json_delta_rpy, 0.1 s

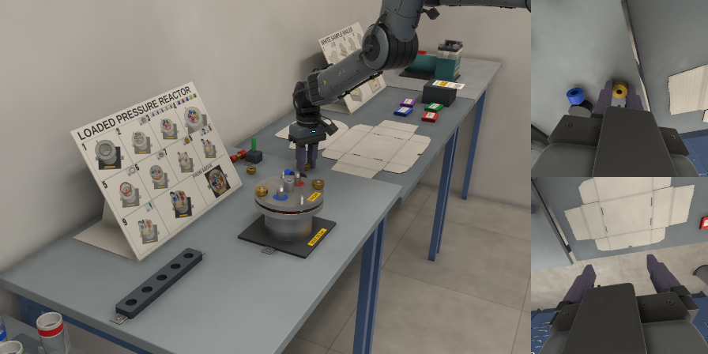R 200 -270 1099, 0 0 -100, 0 -100 0, 94. L 352 42 837, 0 0 -100, -52 -85 0, 27. Base. Camera -234 1425 1510, 41 -80 -43, -89 -46 1

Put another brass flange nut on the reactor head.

{"left": {"position": {"x": 0.0, "y": 0.0, "z": 6.0}, "grip": 0.00}}
